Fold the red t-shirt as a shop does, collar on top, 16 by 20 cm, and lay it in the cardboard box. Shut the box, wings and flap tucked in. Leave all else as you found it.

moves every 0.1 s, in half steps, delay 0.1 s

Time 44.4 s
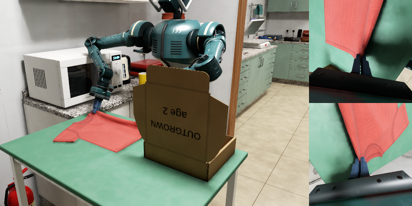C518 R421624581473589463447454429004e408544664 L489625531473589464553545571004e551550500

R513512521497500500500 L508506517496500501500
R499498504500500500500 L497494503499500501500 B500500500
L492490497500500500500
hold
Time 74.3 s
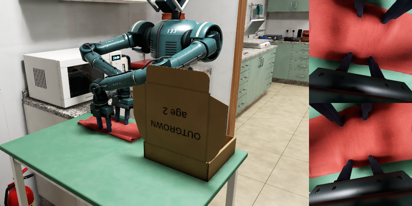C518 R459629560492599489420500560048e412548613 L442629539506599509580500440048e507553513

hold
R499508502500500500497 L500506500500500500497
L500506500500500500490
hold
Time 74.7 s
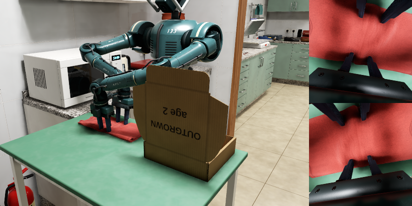C518 R459629560492599488420500560042e412548613 L442629539506599508580500440034e507553513

R499508502502500501497 L501506498500500500505
hold
hold
R497508500500500500497 L498506499501500498497
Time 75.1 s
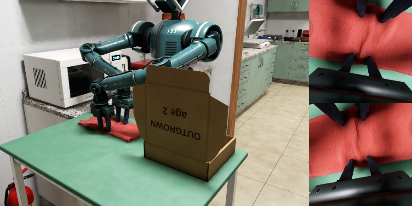C518 R459629560491599488420500560037e412548613 L442629539506599508580500440039e507553513

hold
R499508502501500498497 L500506500500500500497
hold
hold
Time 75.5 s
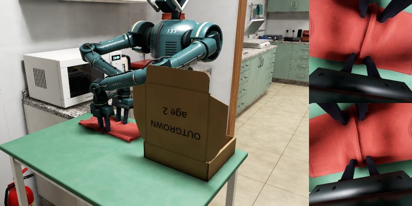C518 R459629560492599489420501560034e411548614 L442629539506599508580500440034e507553513

hold
R497508500502500501497 L501506498501500498497
R497508500502500501508 L501506498501500498508
hold
hold
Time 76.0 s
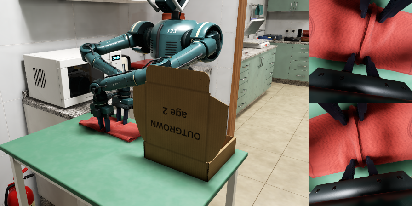C518 R459629560492599489420500560032e412548613 L442629539506599509580500440032e507553513

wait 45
R499508502500500500496 L500506500500500500496
hold
hold
hold
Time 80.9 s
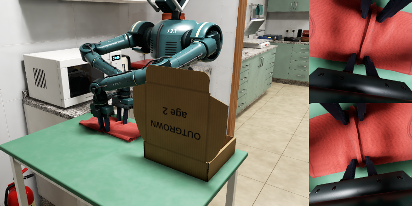C518 R459629560492599489420500560029e412548613 L442629539506599508580500440028e507553513

R497508500500500500496 L501506498500500500496
hold
R499508502502500501497
hold
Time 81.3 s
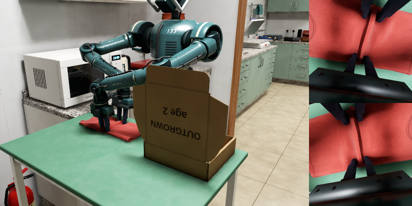C518 R459629560492599489420500559023e412548613 L442629539506599508580500440024e507553513

R499508502500500500497 L500506500500500500496
hold
L500506500501498498497
hold
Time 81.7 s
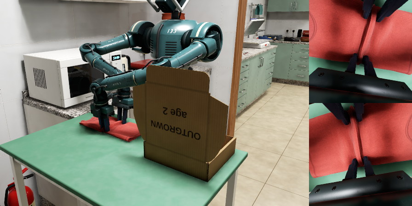C518 R459629560492599488420500559020e412548614 L442629539506599508580500440018e507553513

L500506500500500500500
R497508500502500501496 L500506500500500500497
hold
hold
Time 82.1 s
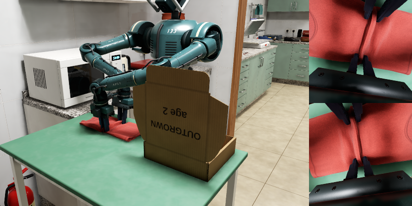C518 R459629560491599489420500559017e412548613 L442629539506599508580500441016e507553513

R499508502500500500495 L498506499500500500496
hold
R499508502501500498493 L501506498500500500493
R499508502501500498493 L501506498500500500493
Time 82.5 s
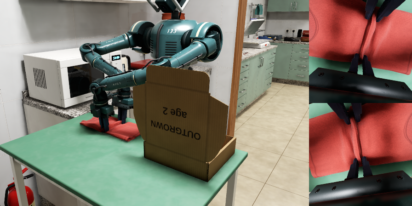C518 R459629560492599489420500559008e412548614 L442629539506599508580500440007e507553513

hold
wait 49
R499498502 L501498498
R499490502 L501490498e497488498
R498484499 L498484499
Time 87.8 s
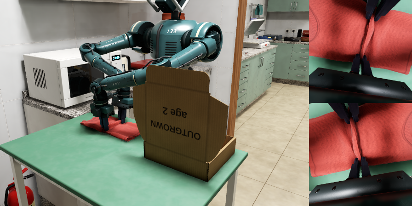C518 R459628561492599489420500559008e411548614 L442628538506599508580500440007e507552512

R500478500 L500478500
R500472500 L500472500
R498466499 L498464499
R500462500 L500462500
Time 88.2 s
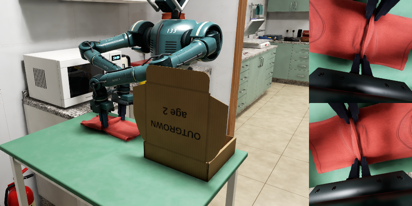C518 R458622560492599489420500559008e410544614 L442622538506599508580500440007e507549511

R502462501e497474498 L500462500
R500464500 L500462500
R500464500 L500464500
R500462500 L500464500
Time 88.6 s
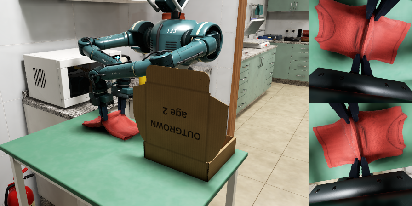C518 R459614560492599489420501559008e409539615 L442614538506599508580500440007e508545509

R500462500 L500464500
R500464500 L501462498e499476494
R500464500502502501500 L500462497e499472494
R500462500 L500464500
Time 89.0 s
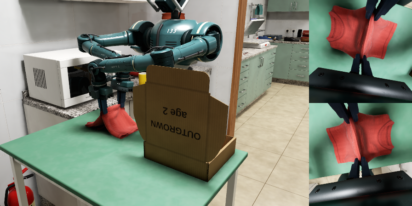C518 R458606560492599489420500560008e409535615 L442606538506599508580500440007e508540508

R500464500 L500464500
R499466502 L500464500
R500468500 L499468502
R500470500 L500470500
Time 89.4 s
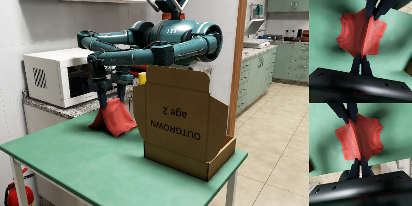C518 R458597560492599489420500560008e408531616 L442597538506599508580500440007e508536507

R500470500e498474503 L500470500
R500470500e500476503 L500470500
R500472500 L500470500
R500472500 L500470500
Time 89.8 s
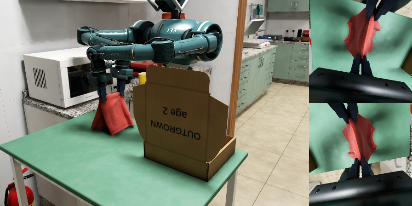C518 R459592561492599489420500560008e408527616 L442592538506599508580500440007e508533506

R498466499 L498466499
R500470500 L500472500
R500470500 L500470500
R500470500 L500470500e500480500
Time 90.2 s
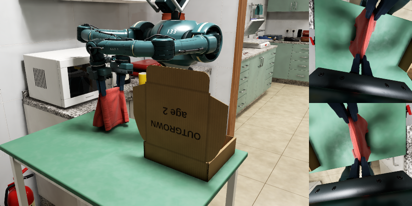C518 R458585561492599489420500560008e409523617 L442584538506599509580500440007e508530506

R500470500 L500470500e499478502
R500470500 L500470500
R500472500 L500472500
R498482499 L500480500
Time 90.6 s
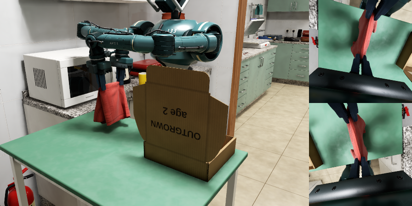C518 R458577560492599489420500560008e409519618 L442577538506599508580500440007e508526507

R500496500 L500494500
hold
hold
hold
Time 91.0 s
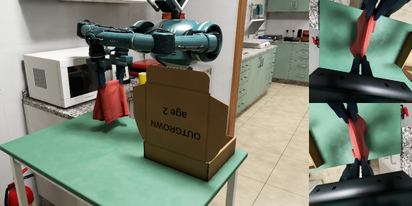C518 R458577560492599489420500560008e409519618 L442577538506599508580500440007e508526507

hold
hold
hold
hold
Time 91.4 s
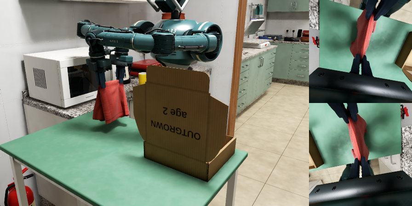C518 R458577560492599489420500560008e409519618 L442577538506599508580500440007e508526507

hold
hold
hold
hold
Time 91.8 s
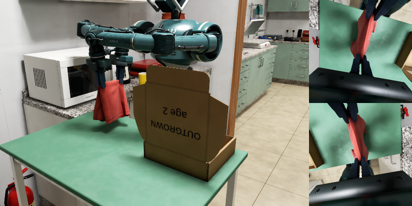C518 R458577560492599489420500560008e409519618 L442577538506599509580500440007e508526507

R503500500498500503500 L503502500496500502500
R504502501495500504500 L504504501491500505500
R504504501495500504500 L504502501488500509500
R503504502495500504500 L504502501490500510500
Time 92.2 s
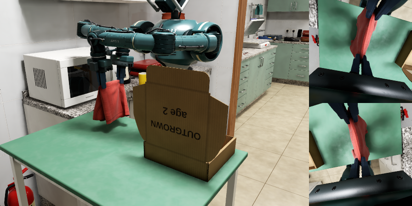C518 R459578561490599486420500560008e409519617 L443578539502600503580500440007e509525506

R504504501495500504500 L504504501491500508500
R504504501495500504500 L504504501489500507500
R506504502495500504500 L504504501489500507500
R506504502495500504500 L504504501489500507500
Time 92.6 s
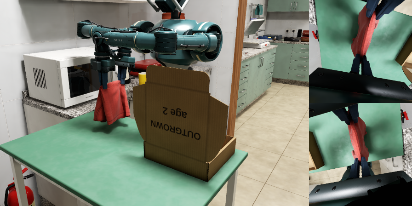C518 R460579561487598482420500560008e409519617 L444578539496600495580500440007e511524504

R504504501496500505500 L504504501489500507500
R504504501496500505500 L504504501489500507500
R504502501495500504500 L504502501491500508500
R503502502496500502500 L504502501491500508500
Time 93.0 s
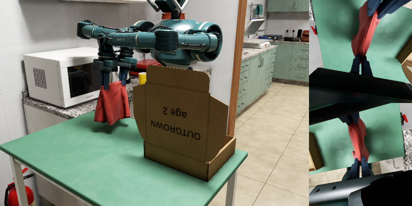C518 R461579561484596479420500560008e409519616 L445579539491599488580500440007e512523504

R503502502 L503502502494500505500e503486500
Le498492503
hold
hold
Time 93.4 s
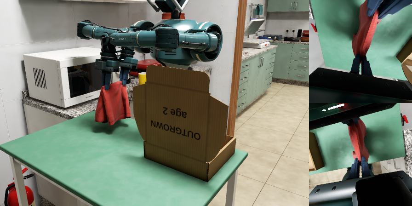C518 R462580561484596478420500560008e409519616 L445580539489598485580500440007e512521504

hold
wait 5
B500502500
B499507500
B498513500
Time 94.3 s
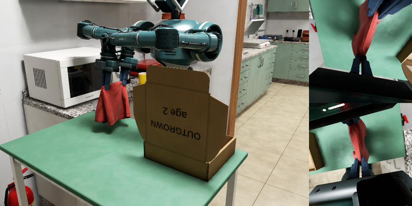C518 R462580561484596478420500560008e410519615 L446580539489598485580500440007e513521503

R501500498499500502500 B497518500
R501500498 B497523500
B497528500
B496531500
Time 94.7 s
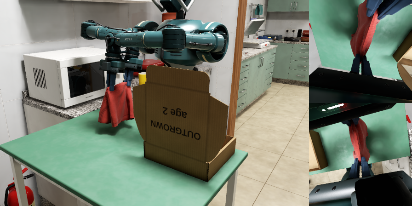C518 R470580555483596478420500560008e418519609 L454579533489598485580500440007e520521497

B495533500
B495535500
B496536500
B496535500
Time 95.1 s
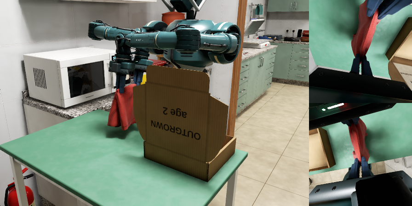C518 R483580546483596478420500560008e430519600 L466579524489598485580500440007e533521488

B496533500
B496531500
B496528500
B497524500
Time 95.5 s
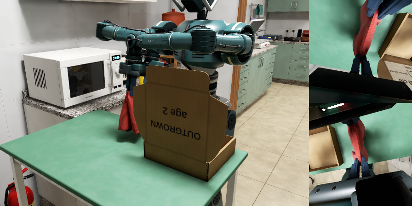C518 R494580537483596478420500560008e442519591 L477579515489598485580500440007e544521480

B497520500
B498514500
B499508500
B500503500
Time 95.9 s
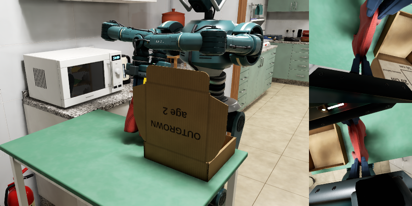C518 R499580533483596478420500560008e447519587 L483579511489598485580500440007e549521476

hold
B500501500
B499503500
B499504500
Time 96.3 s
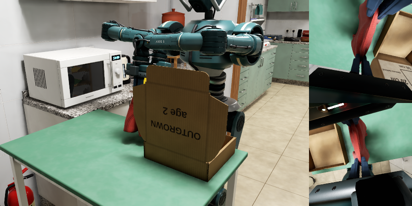C518 R500580533483596478420500560008e447519587 L483580511489598485580500440007e550521475

B499504500
B500505500
B500506500
B499507500
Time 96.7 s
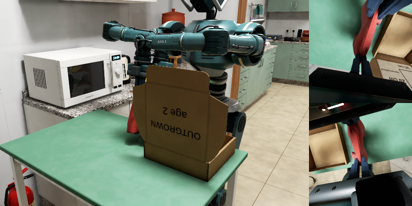C518 R501580531483596478420500560008e449519586 L485580509489598485580500440007e551521474

B499508500
B499508500
B499508500
B499509500
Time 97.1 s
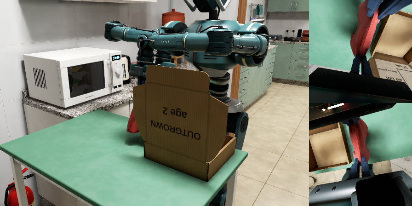C518 R504580529483596478420500560008e452519584 L487579507489598485580500440007e554521472

B499510500
B498510500
B498510500
B499510500
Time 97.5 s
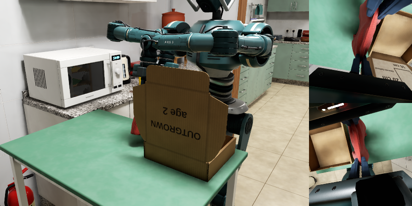C518 R508580527483596478420500560008e456519581 L491579505489598485580500440007e558521469

B499510499
B499510500
B498511500
B498511500
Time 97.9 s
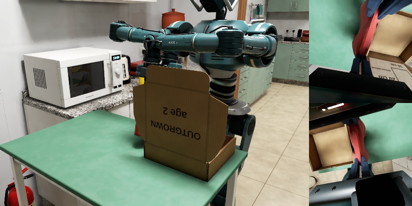C518 R511580524483596478420500560008e459519578 L495580502489598485580500440007e561521466

B499510500
B499510500
B499510500
B499509500
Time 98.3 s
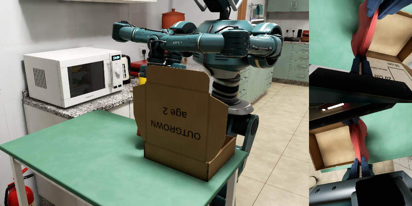C518 R515580521483596478420500560008e463519576 L499579499489598485580500440007e565521464

B499509500
B499508500
B499508500
B499507500
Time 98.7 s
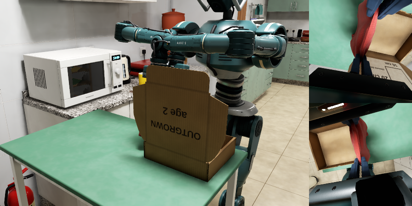C518 R518580519483596478420500560008e466519573 L501579497489598485580500440007e568521461

B499506500
B499505500
B499505500
B499504500
